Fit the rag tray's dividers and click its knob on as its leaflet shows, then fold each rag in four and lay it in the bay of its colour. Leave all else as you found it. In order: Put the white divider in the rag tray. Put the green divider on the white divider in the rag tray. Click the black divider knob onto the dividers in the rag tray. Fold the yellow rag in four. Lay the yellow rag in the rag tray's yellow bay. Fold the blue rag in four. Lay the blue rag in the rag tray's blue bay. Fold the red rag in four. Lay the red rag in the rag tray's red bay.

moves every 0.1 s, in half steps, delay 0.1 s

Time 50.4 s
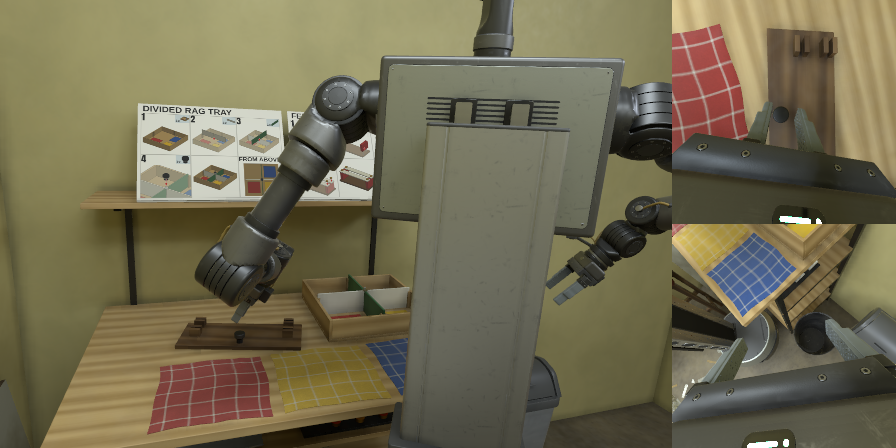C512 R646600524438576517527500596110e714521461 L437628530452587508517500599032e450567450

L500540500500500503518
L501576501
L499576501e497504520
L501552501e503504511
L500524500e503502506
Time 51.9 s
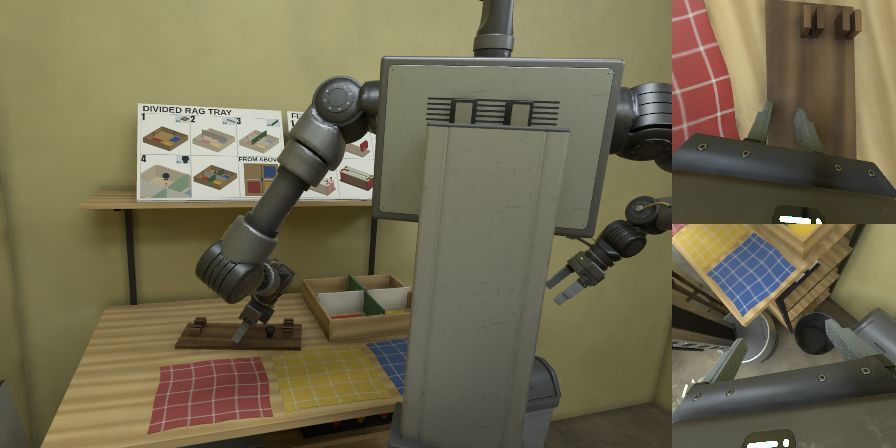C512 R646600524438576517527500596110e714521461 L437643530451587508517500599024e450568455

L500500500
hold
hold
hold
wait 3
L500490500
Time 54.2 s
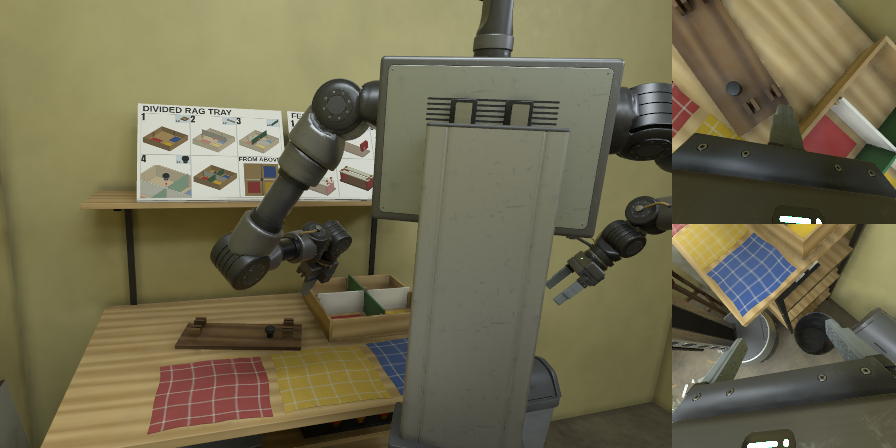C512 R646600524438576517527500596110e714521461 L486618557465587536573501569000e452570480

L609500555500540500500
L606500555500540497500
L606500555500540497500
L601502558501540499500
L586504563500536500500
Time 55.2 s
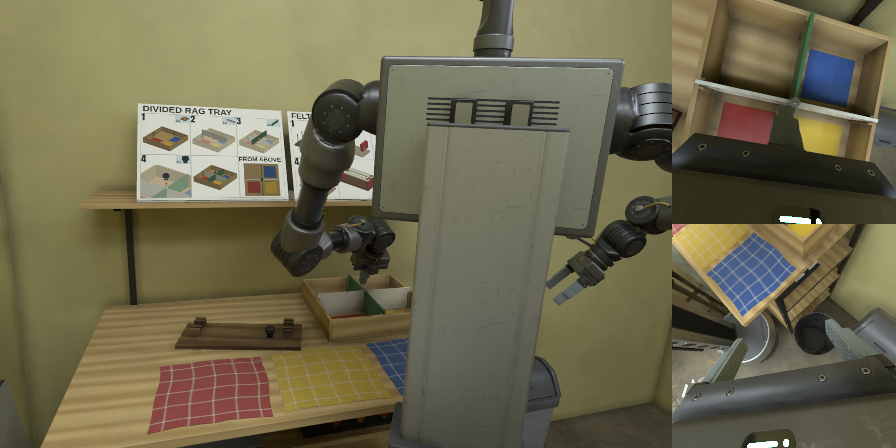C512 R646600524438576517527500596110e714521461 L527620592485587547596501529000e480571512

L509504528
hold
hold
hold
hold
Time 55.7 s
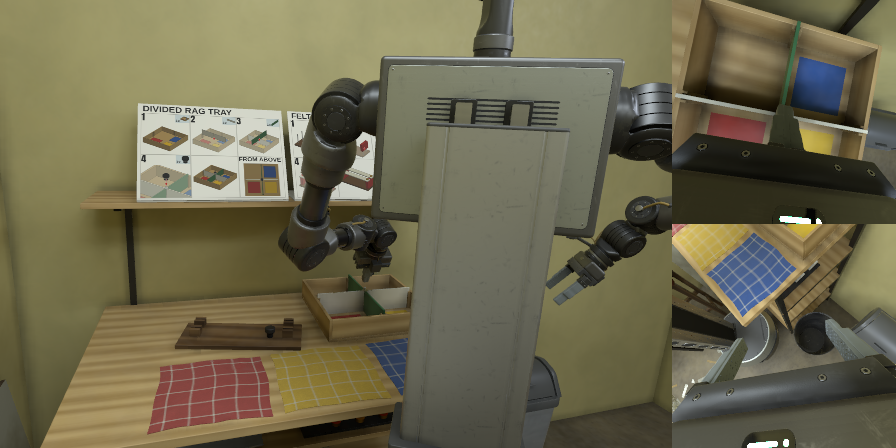C512 R646600524438576517527500596110e714521461 L528621596486587548596500529000e482570515

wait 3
L499500499
hold
hold
L465504473500484500540
L429506446500468500540
L411508434500462500540
L412508435500462500538
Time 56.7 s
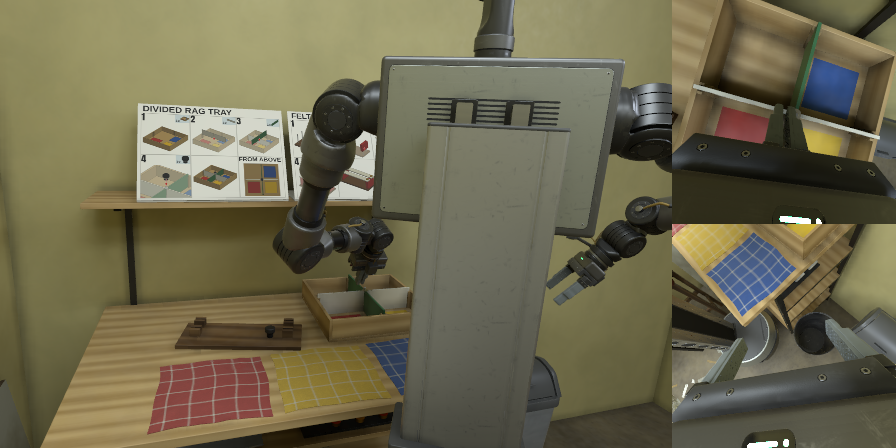C512 R646600524438576517527500596110e714521461 L521622590480587546592500539012e477572510

L414510434500462500500
L418508435499462501500
L416508437499462501500
L415508435500462500500
L415508432500462500500
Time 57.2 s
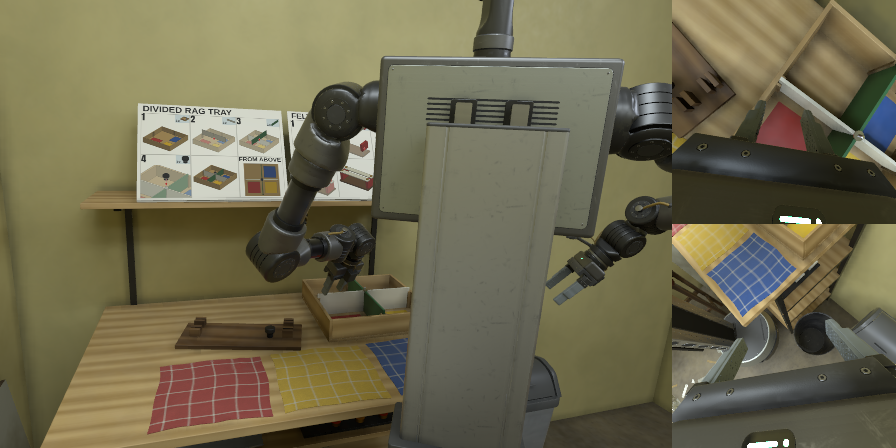C512 R646600524438576517527500596110e714521461 L496624571465587535571500571050e461572494

L415508432499460501500e465496445
L416508434499460501500e467494445
L416508434501462501500e467492442
L418510435501464501500e469492441
L418508432499462501500e474492441
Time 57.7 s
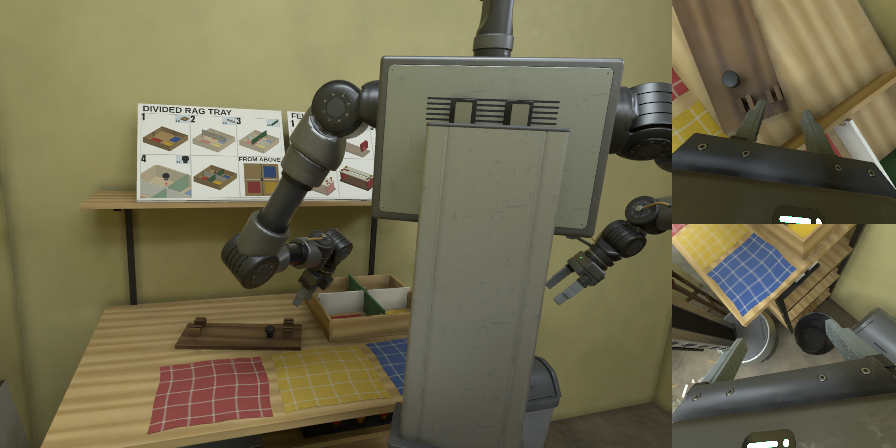C512 R646600524438576517527500596110e714521461 L474626554455587521542500591050e452570478

L416508434499462501500
L424506441500466500500
L452504463500478500500
L486502486
hold
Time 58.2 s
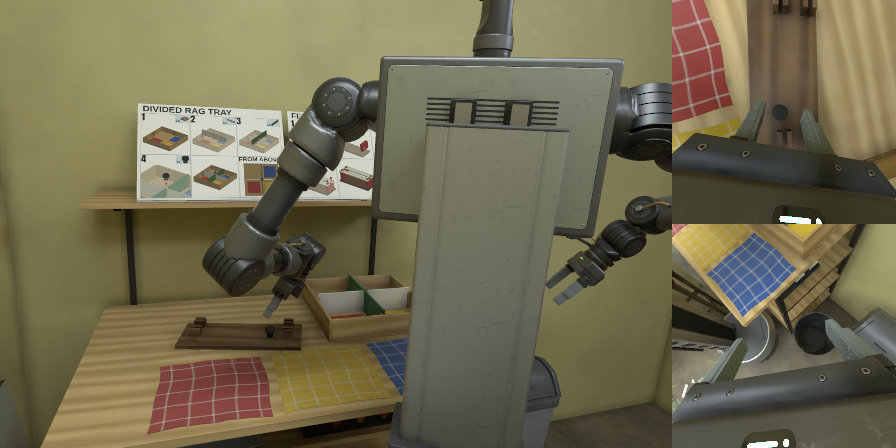C512 R646599524438576517527500596110e714521461 L457627540452587508517500599050e449569467

hold
hold
hold
L497542503
L496580504
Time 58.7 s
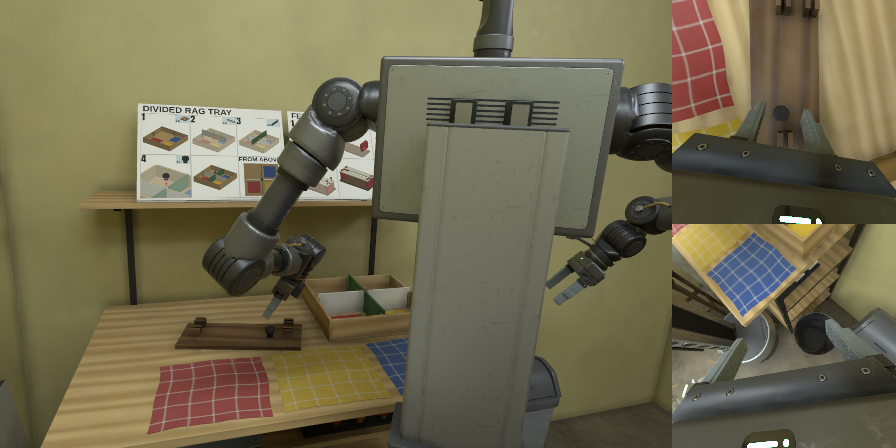C512 R646600524438576517527500596110e714521461 L457628540451587508517500599050e449569467

L497578503
L501552501
L503524500
hold
L499500499
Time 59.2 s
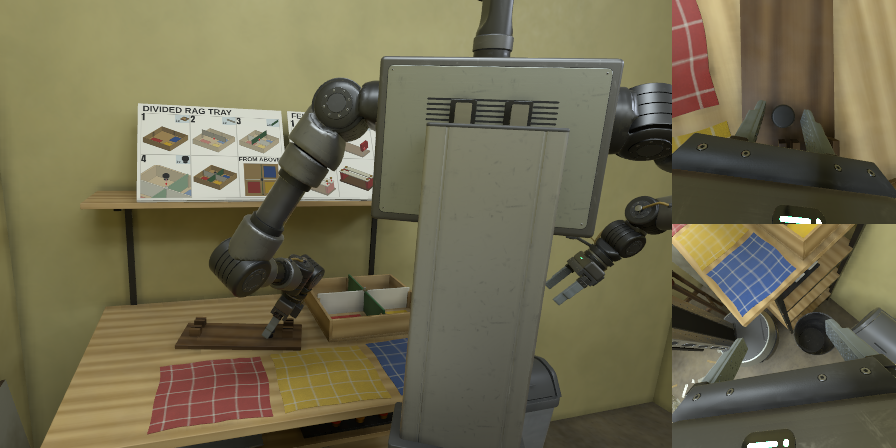C512 R646600524438576517527500596110e714521461 L456643541451587508516500599050e452571470

hold
L500500500501500501460
L500500500501500501460
L500498500500500500460
L500500500500500500460
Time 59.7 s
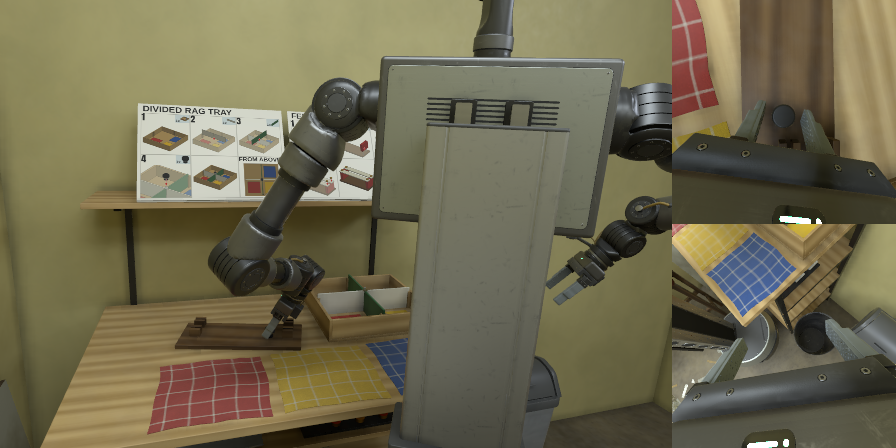C512 R646600524438576517527500596110e714521461 L456643541451587509517500599037e451570470

L500500500500500500470
hold
L500500500
hold
hold
hold
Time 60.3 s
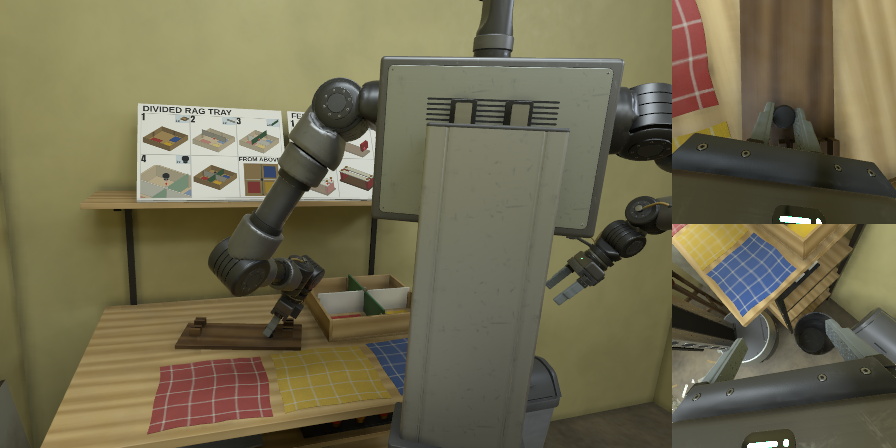C512 R646600524438576517527500596110e714521461 L456643541451587508517500599027e451570470

L500494500
L500472500
L500446500
L500422500
L503410500500502500500
L518412510499508501500e496498504
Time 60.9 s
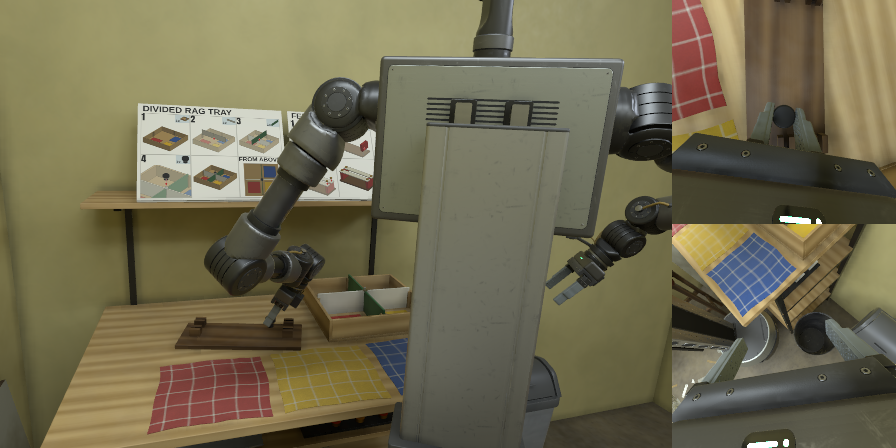C512 R646600524438576517527500596110e714521461 L457630541451587509517499599027e448568467

L540430523499516501500
L565458537499526501500
L585484548500534500500
L595498552500536500500
L595500552499538499500
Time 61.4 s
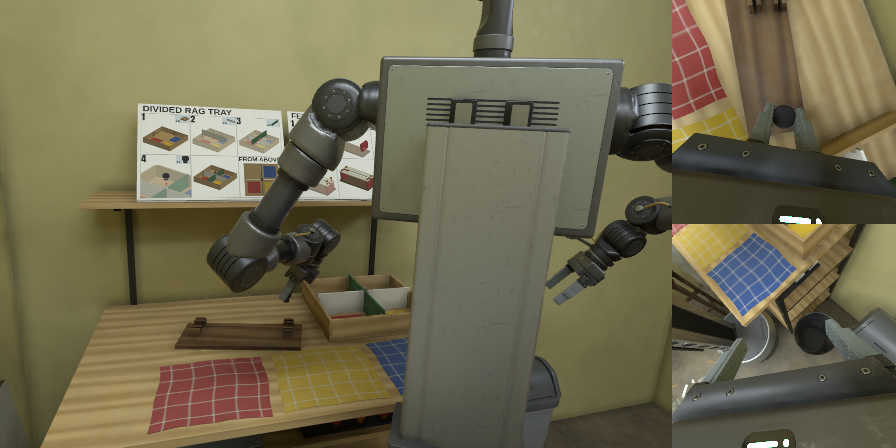C512 R646600524438576517527500596110e714521461 L469618547453586517534500594027e450569475

L596500551500538497500
L596500551501538499500
L599500551501538499500
L598500549499538499500
L598500549499538499500
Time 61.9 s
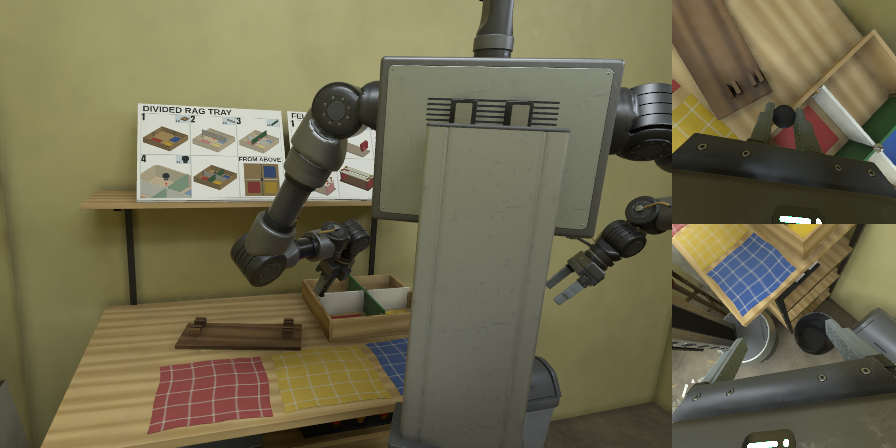C512 R646600524438576517527500596110e714521461 L495618561461586532564500577027e459572490

L596500551500538500500
L588502556501536499500
L575504561500528497500
L560506568
L545508573500498500500
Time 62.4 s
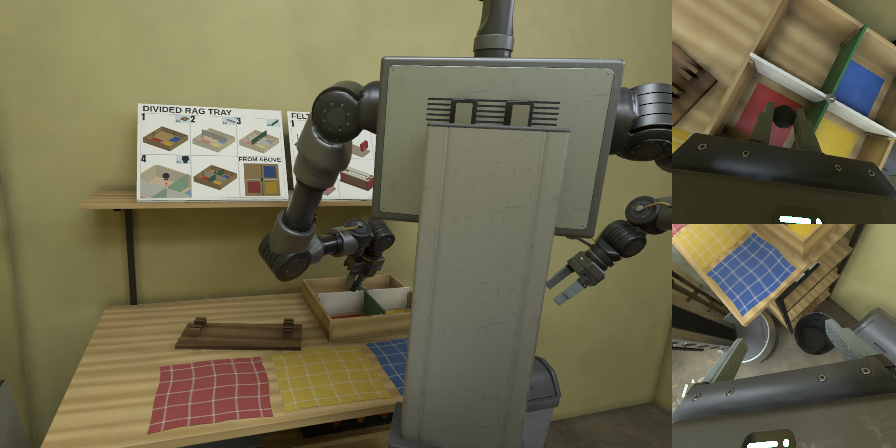C512 R646600524438576517527500596110e714521461 L518618576473587542585500553027e473573504

L533508578500492500500
L526508571500492500500
L518506552
L510502530
L501500513501500499500
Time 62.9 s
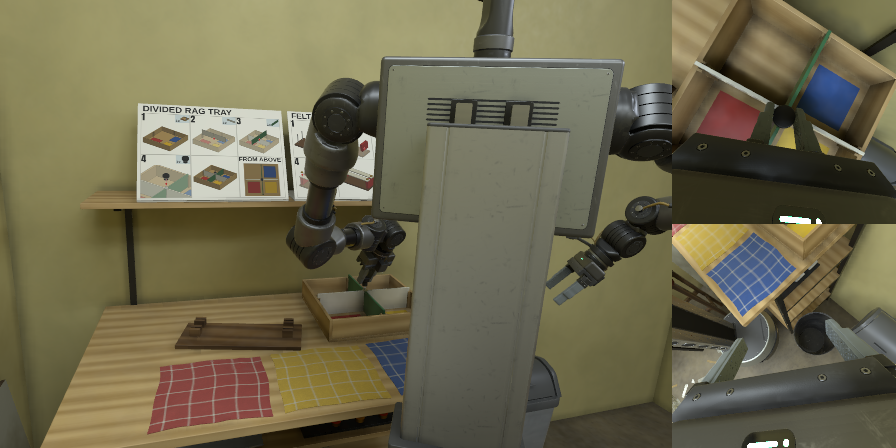C512 R646600524438576517527500596110e714521461 L527621594472587541583501556027e487569518

hold
hold
hold
L500508500
L499514501501500501500
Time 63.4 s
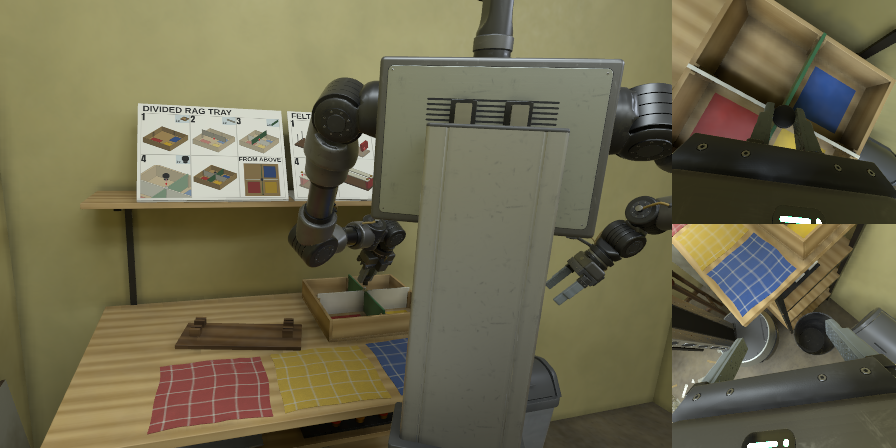C512 R646600524438576517527500596110e714521461 L528621595472587541583500556027e487569519

L499516501
L499512501
L500512500
L499516499
hold
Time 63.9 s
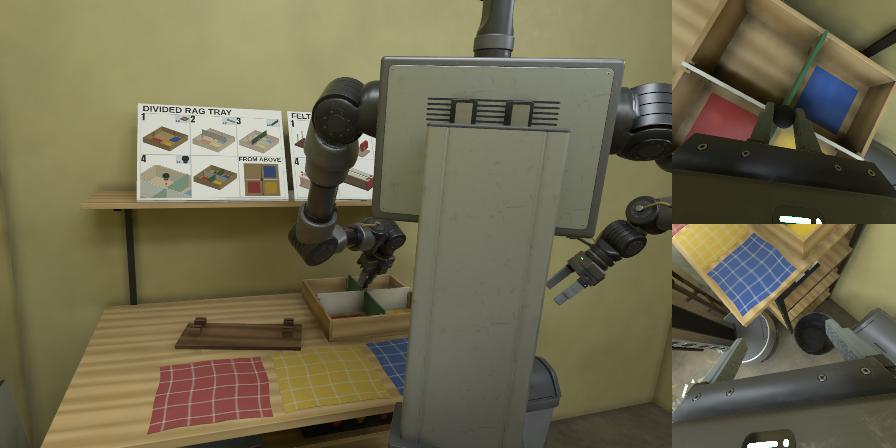C512 R646600524438576517527500596110e714521461 L528624595472586542583500556027e487568520

hold
hold
L500508500
L500514500
L497520500
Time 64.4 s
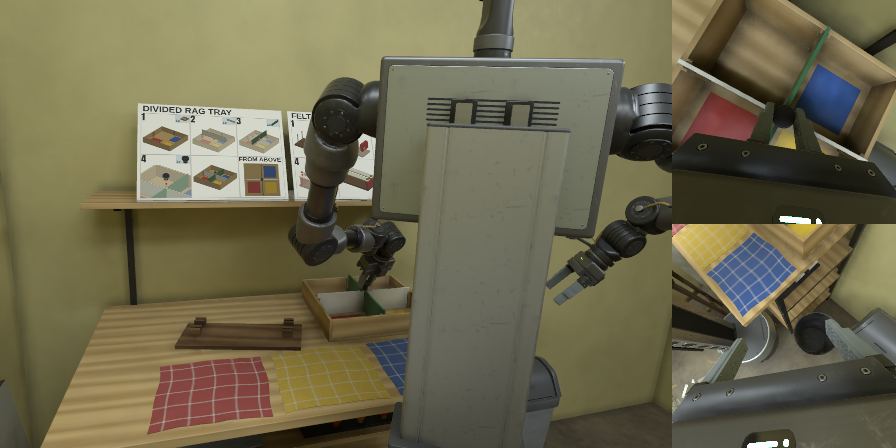C512 R646600524438576517527500596110e714521461 L528625595472586542583500556027e487568520

L497526500499500499500
L497528500
L497532500
L497534500
hold
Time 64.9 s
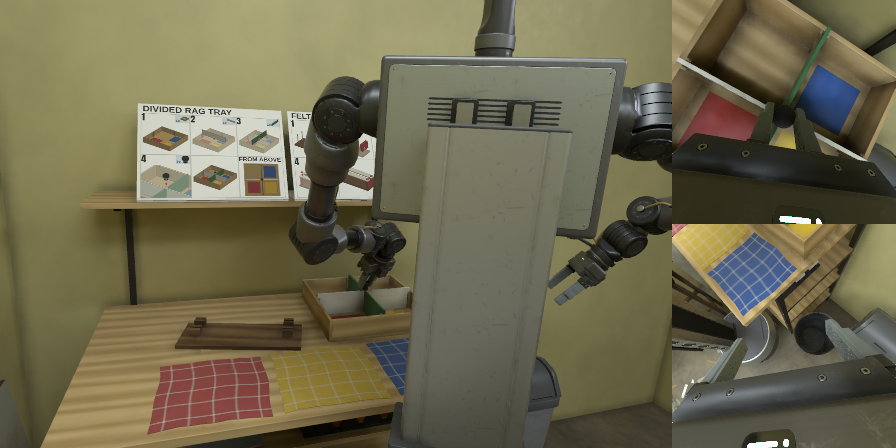C512 R646599523438576518527500596110e714521461 L528625595471586543583499556027e487568520

hold
L497524500
L497514500
L497504500
L497496500
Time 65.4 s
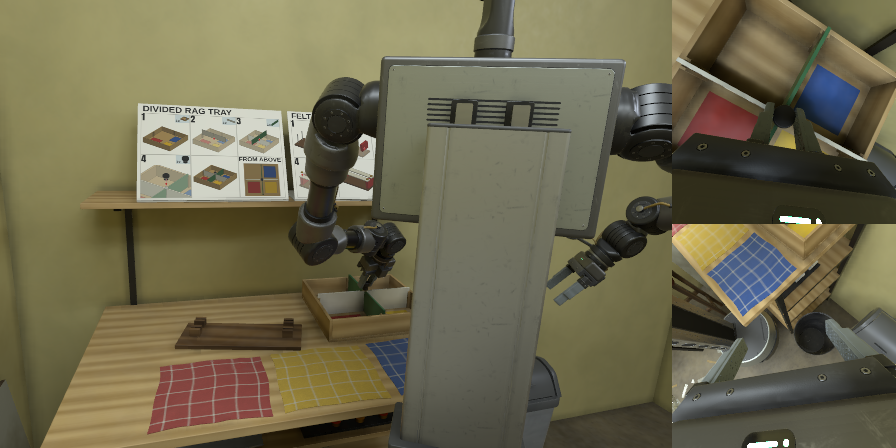C512 R646600524438576517527500596110e714521461 L528625595471586542583500556027e487568520

L497488500
L497484500
L499488499
hold
hold
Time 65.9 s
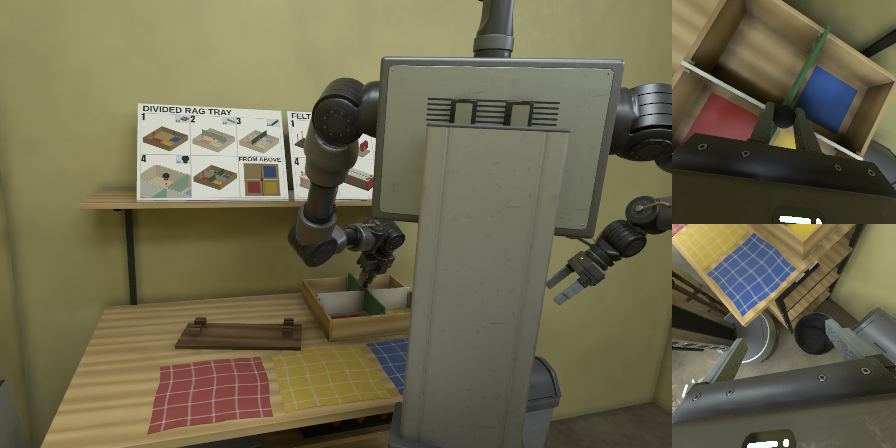C512 R646599524438576517527500596110e714521461 L528623595472587542583499556027e487569519

hold
L500506500
L499510499
L499512499
L499512499
hold
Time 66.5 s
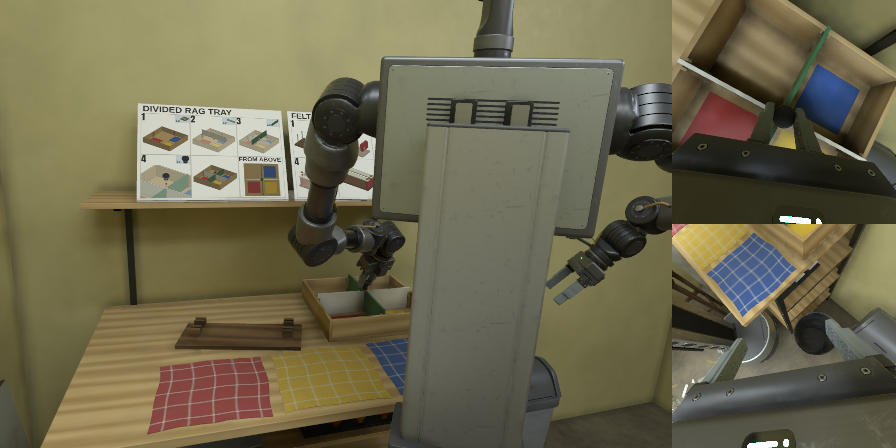C512 R646600524438576517527500596110e714521461 L528625595472586542583499556027e487569519

hold
hold
L499504501499500501523
hold
hold
hold
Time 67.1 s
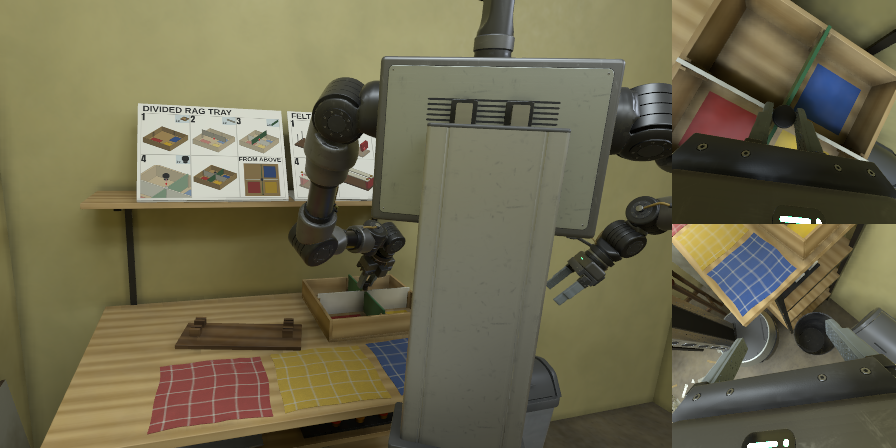C512 R646600524438576517527500596110e714521461 L528625595472586542583500556037e487569519

L500500500
hold
hold
hold
L501494499
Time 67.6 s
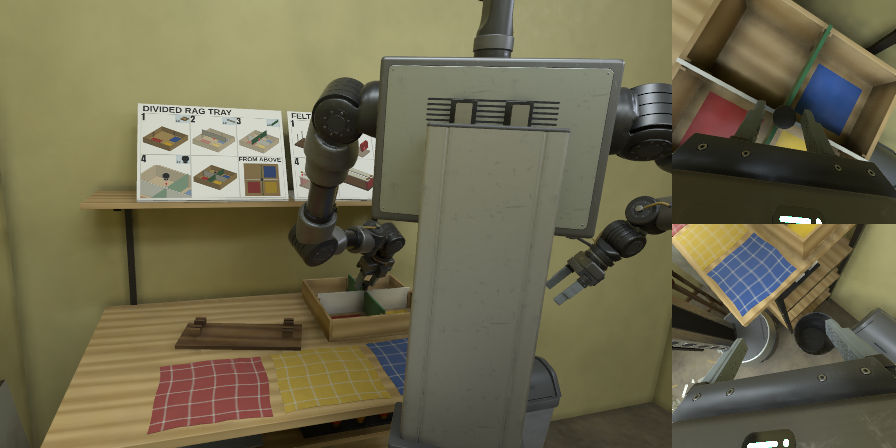C512 R646600524438576517527500596110e714521461 L527626595472586542583500556050e487569519

L504472493
L508452483
L515454462500506500500
L523468441500510500500
L524480428500512500500
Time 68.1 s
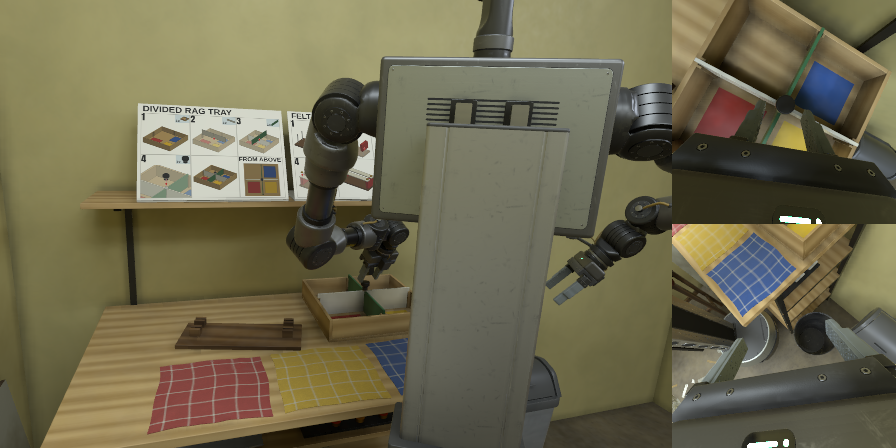C512 R646600524438576517527500596110e714521461 L531616588474586543585500553050e485571515

L521488428500514500500
L513494453
L506498483
L501502499
hold
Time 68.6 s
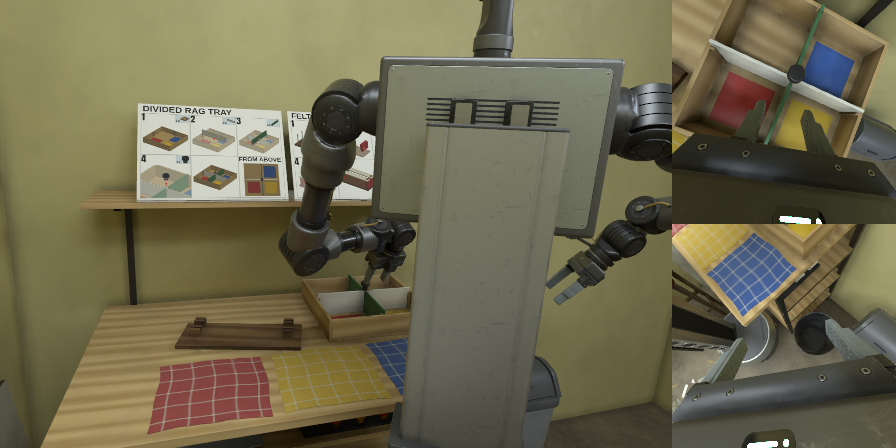C512 R646600524438576517527500596110e714521461 L534615578477586545588499547050e482572511

hold
B500500508
B499500523
L497500500 B499500541
R494500503 L494502500 B499500555
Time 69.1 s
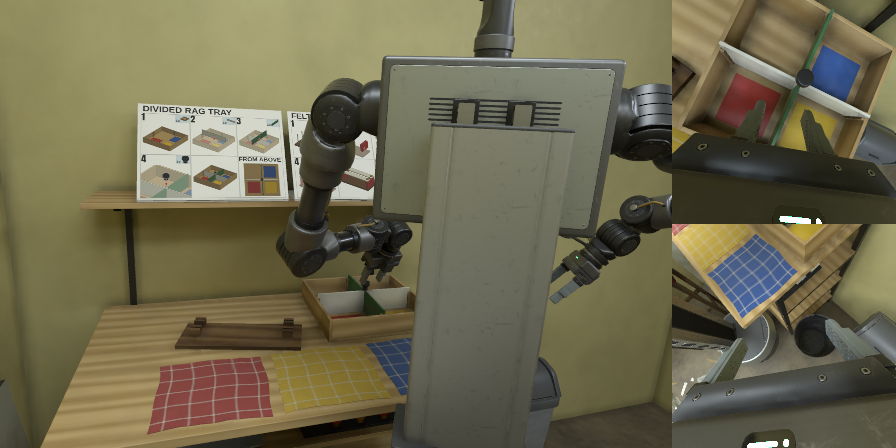C512 R641600529437576514521500598110e712521470 L526615576474586543585500553050e478572506

B498500565
B498500570
L499498499 B498500571
B498500568
B498500560
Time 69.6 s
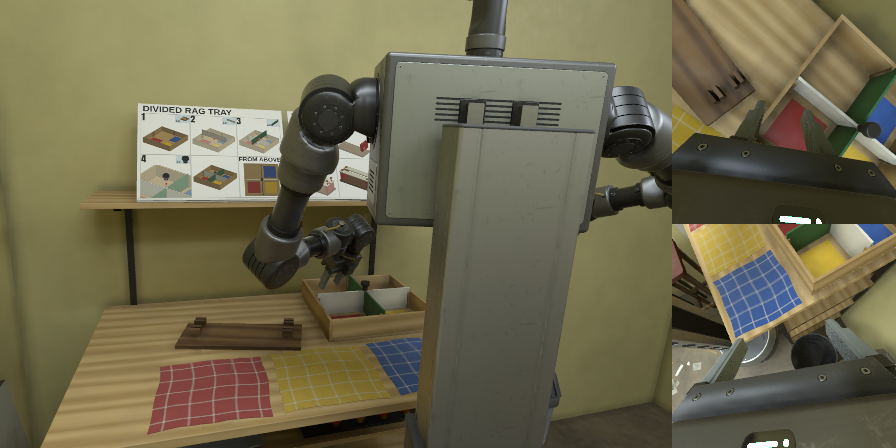C512 R617600544435576499499500600110e702521499 L495615564465586536571500570050e465573488

B499500548
B499500532
R503500500 B500500515
L504498501
R506500500
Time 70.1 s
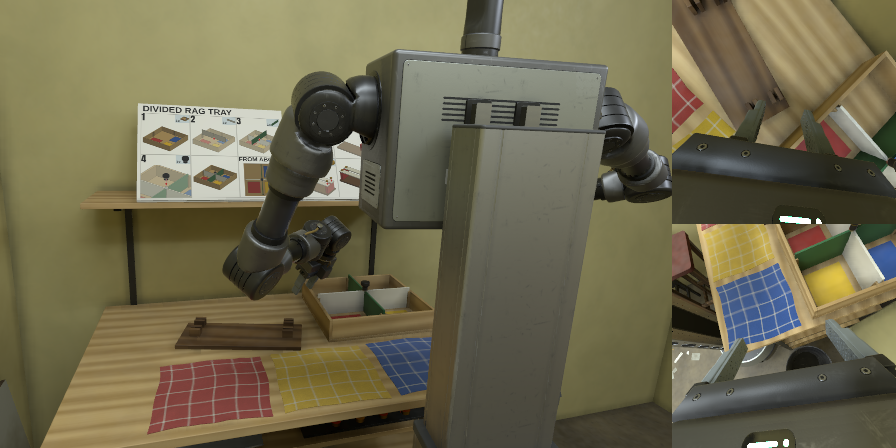C512 R603600550436576491486500599110e691521519 L479615554461587531562499579050e459573472

R503500500
hold
hold
hold
hold
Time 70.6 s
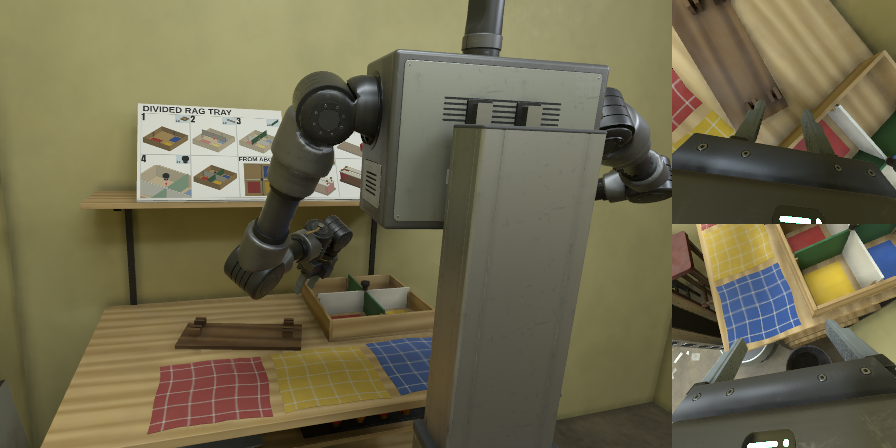C512 R603600550436576491486500599110e691521519 L479615554461586531562500579050e459573472

hold
hold
L503498500500510503500
L507496501501526507500
L514496500500546514500
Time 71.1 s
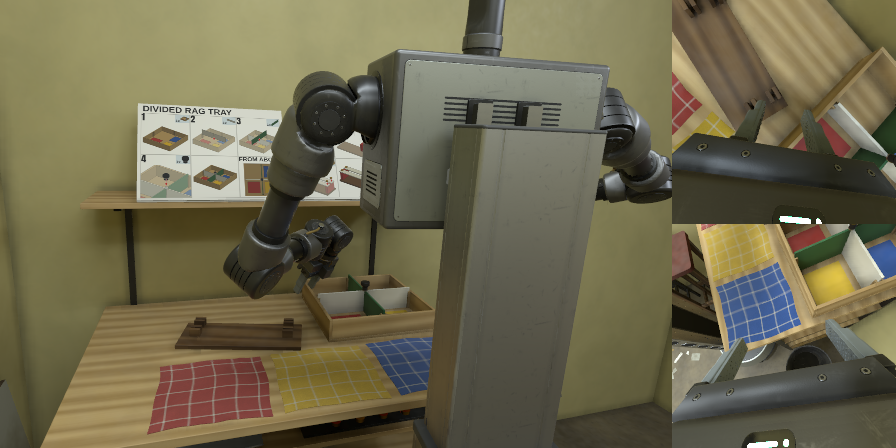C512 R604600550436576491486500599110e691521519 L480614555461585535568501573050e457572472

L524498490500566520500
L532504473496584524500
L538518448487596527500
L538534414480606528500
L532546374473612527500
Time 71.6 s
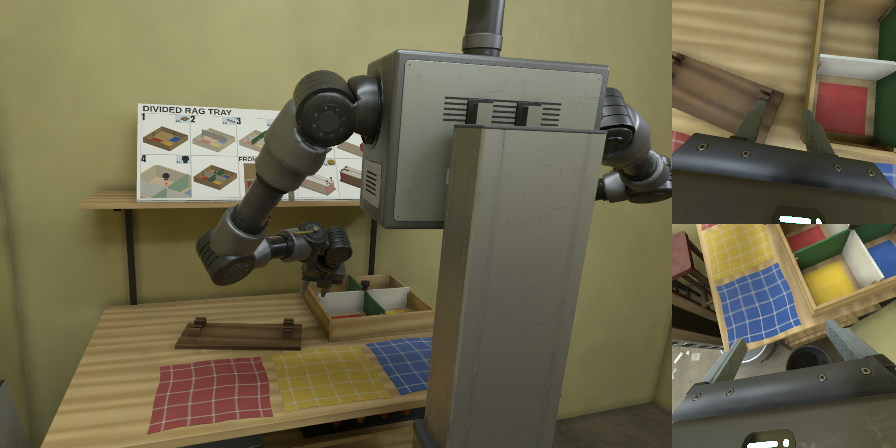C512 R604600550436576491486500599110e691521519 L489617544478582553597523505050e439562471

L518554335465614524500e414440465
L501554303458610520500e421440458
L484544284455600514500e428436459
L473530281453586510500e436438462
L466514299456572504500e449442469
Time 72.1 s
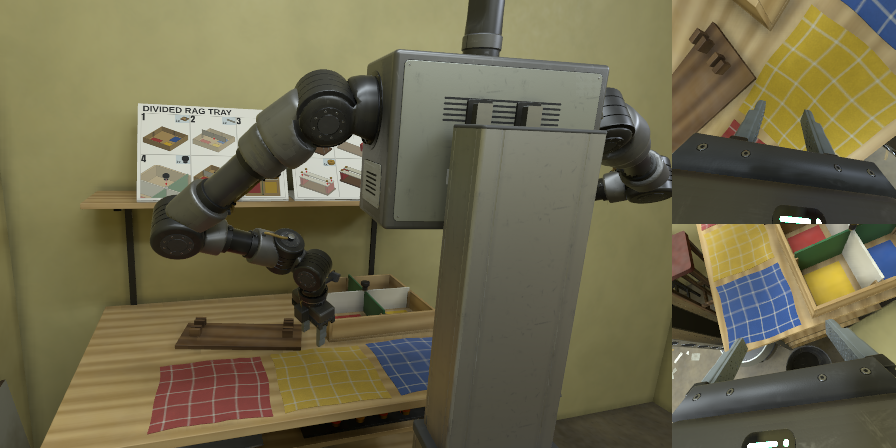C512 R604600550436576491486500599110e691521519 L489628500503595532560524423050e422549463

L466502328459556501500e460454475
L471494367467540499500e472464480
L483492418479524499500e484478490
L491496463e493488499
L499500490496502499500e499496504
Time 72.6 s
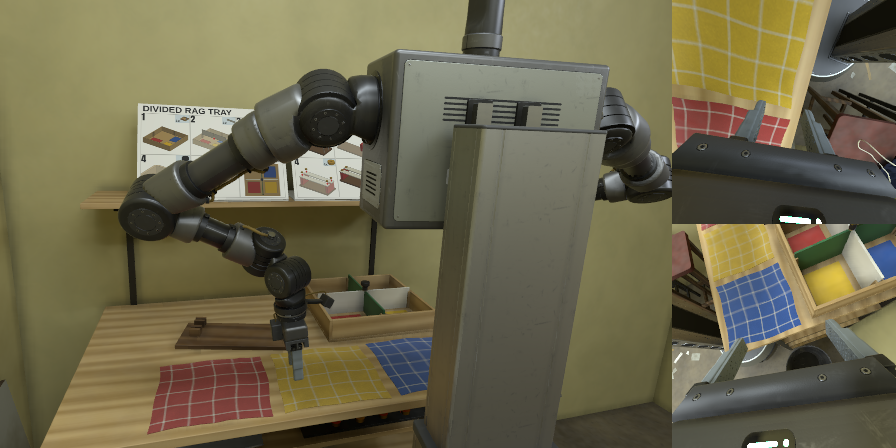C512 R604600550436576491486500599110e691521519 L482628465510599503525501403050e413538456

Le500500503
hold
R499500499500500500460
R474508475501498496460
R443520444501498493460
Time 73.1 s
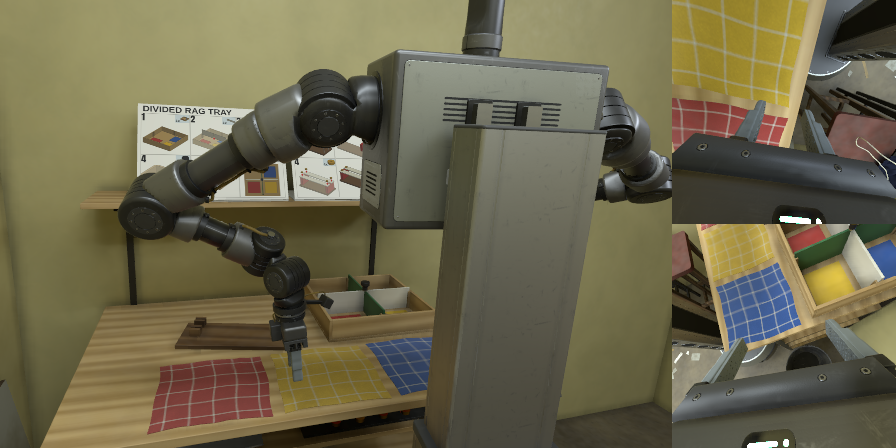C512 R603600549436577491486500599108e691521519 L482628465510599502525500403050e412538456

R423528427501498490460
R419530422501496490460
R419528422503496489463
R422528422503496489500
R423528424501496490500
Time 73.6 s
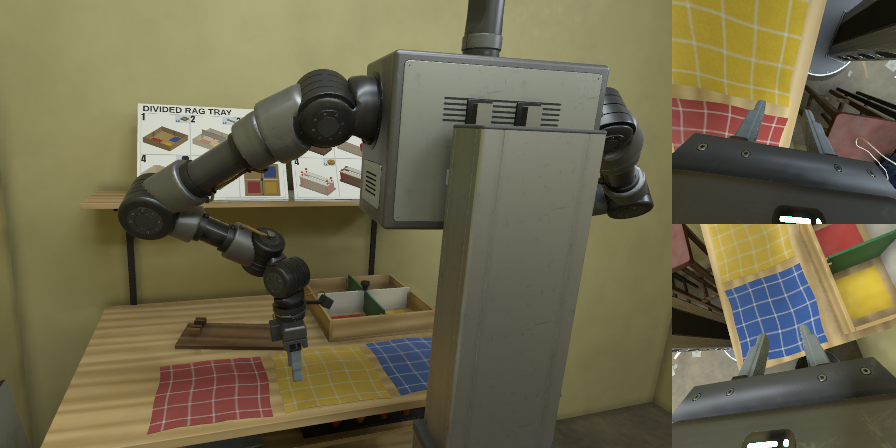C512 R583607530444582491483500599037e682531523 L482628465510599502525500403050e413538456

R423528424501498490500e421552526
R422528422501498490500
R422528422503496489500
R421528421503496489500
R421526424503496489500
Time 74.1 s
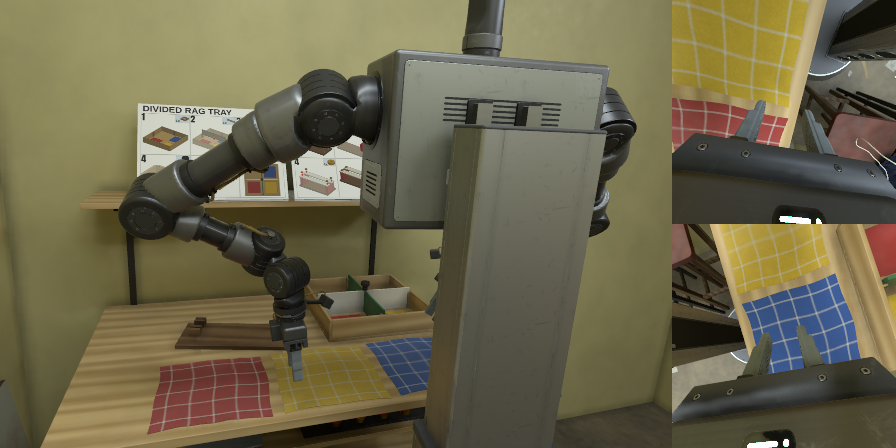C512 R560616508453588491480499598036e654549529 L482628465510599502525500403050e413538456

R423528424501496490500
R423528424501496490500
R422528422503496489500
R422528422503498489500e364530478
R422528425503498489500
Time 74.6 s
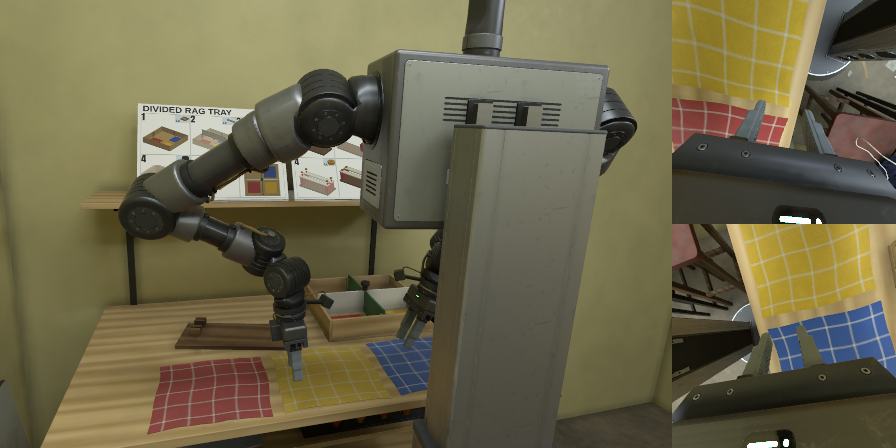C512 R542622489461592491477500597036e628559527 L482628465510599502525500403050e413538456

R425526428501496490500
R448516448501498493500
R482506479
hold
hold
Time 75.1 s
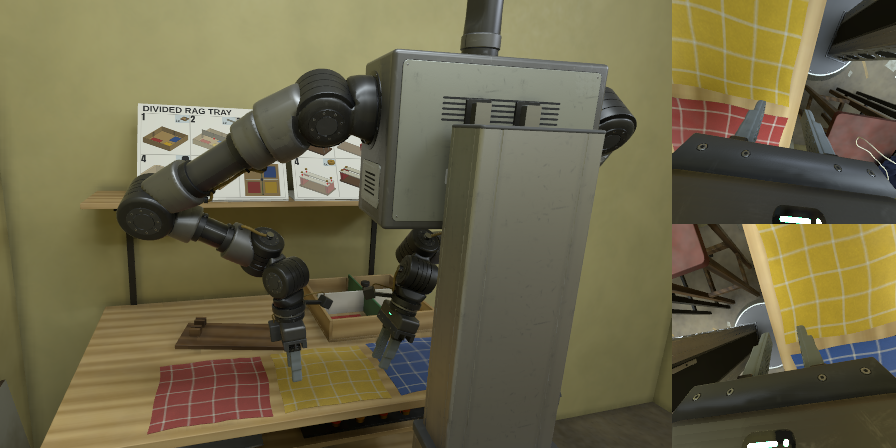C512 R529627476467594492476500597036e604564519 L482628465510599502525500403050e413538456

hold
hold
R501532501500498500500 L500532500500500500486
R504564504500496500500 L503564500501498501500
R508576506500496500500 L506574500
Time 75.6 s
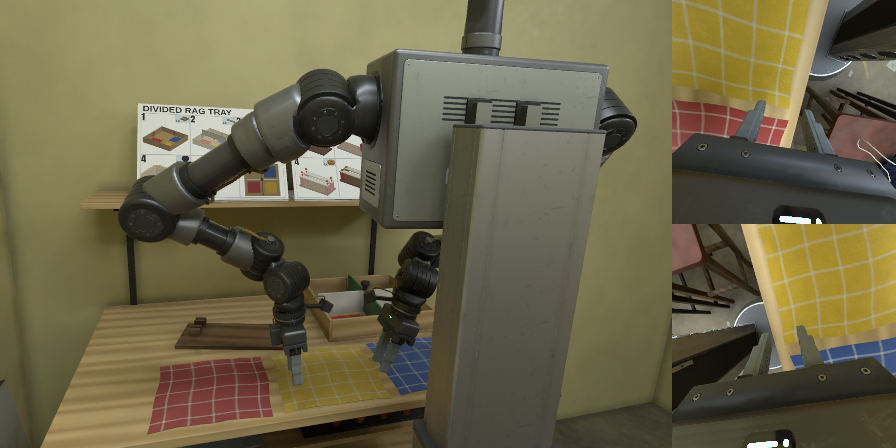C512 R529631477467594491475500597036e605564519 L482632465510599502525500403043e413539455

R510570504e520510491 L504564501
R507554504 L501550501500498500500
R503536503 L500534500
R500528500 L500526500
R501526499 L500524500
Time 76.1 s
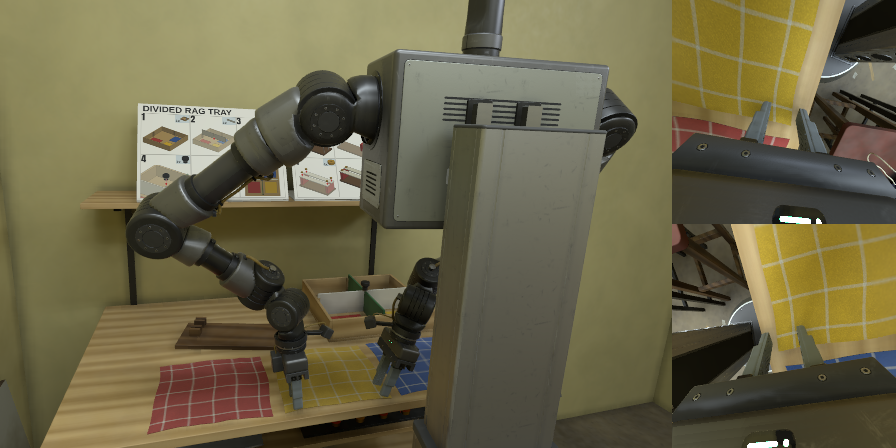C512 R530646478467594491474500596036e609567516 L483646465509600502526500404036e417546452

R501516499 L500516500
hold
hold
L500504500
R501506501499498499464 L500504500500500500464
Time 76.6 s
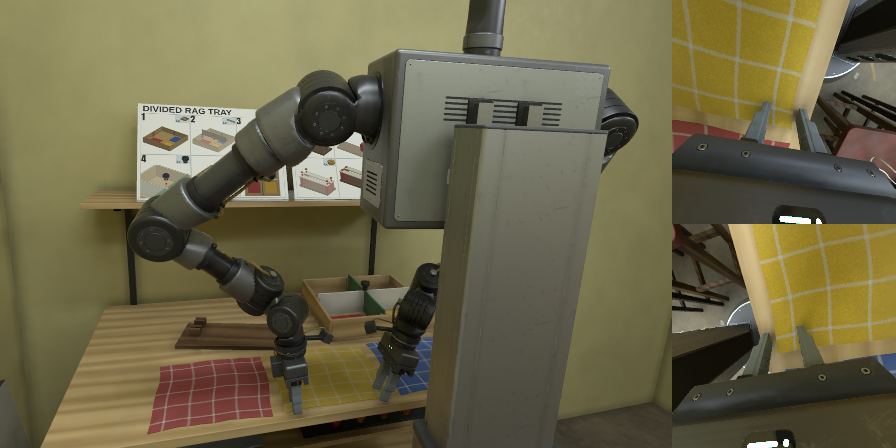C512 R530648478467594491474499596035e610568515 L483649465509600503527500404036e418547452

hold
hold
hold
hold
hold
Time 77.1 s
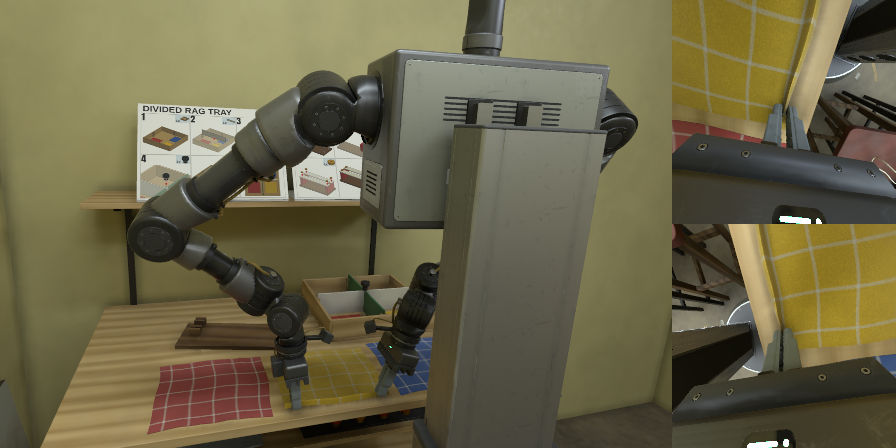C512 R530648478467594491473500596002e609568515 L483649465509600503527501404003e418547452

hold
hold
R500478506 L499478507
R496452516 L494452517
R490438530 L492436528
R489438540 L489438537e485466538
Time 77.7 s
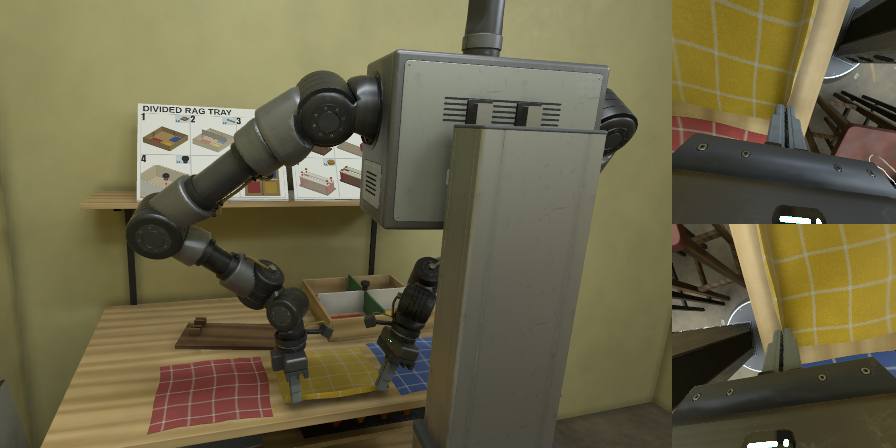C512 R530642480467594491473500596002e609566518 L482642467509600503527501404002e416543454

R486442554 L486442554e489468551
R482448567 L482448567e493468555
R478462576 L479462575e496472555
R476476581 L479476581
R476496583e489468531 L478496585
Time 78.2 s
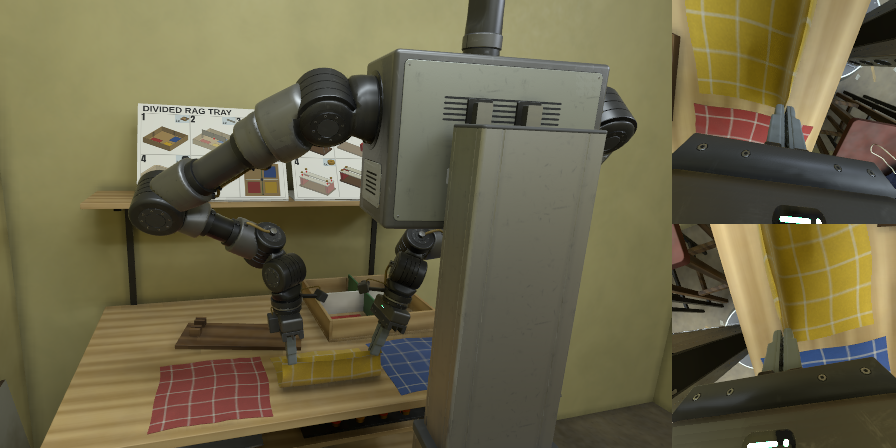C512 R526629494467594491473500596002e606558526 L478630481509600503527501404002e414537464

R478514582e489474523 L478514582
R479530575e490486510 L480530574
R482540564e489494503 L483540562
R486548551 L486548551
R490552541 L489552542
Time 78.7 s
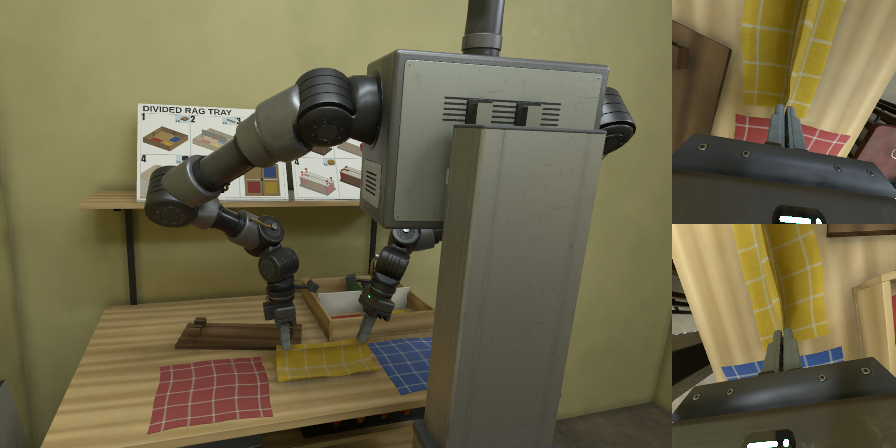C512 R520635516468594490473501596002e601553531 L472635503509600502527500404002e418538475

R492554537 L492554537
R493550533 L492550531
R494532520 L494532520
R499512507 L497512508
hold
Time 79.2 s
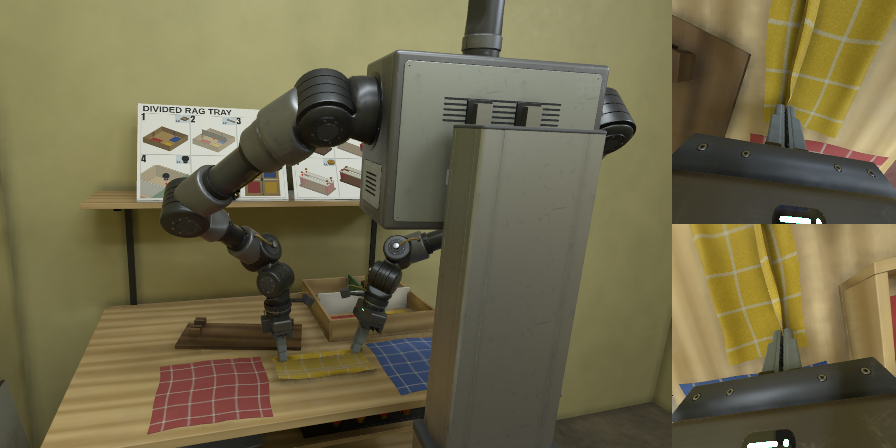C512 R517646524467594490473500596002e597554528 L470647511509600503527500404002e423542477

hold
hold
hold
R500500500500500500514 L500500500500500500514
R500500500
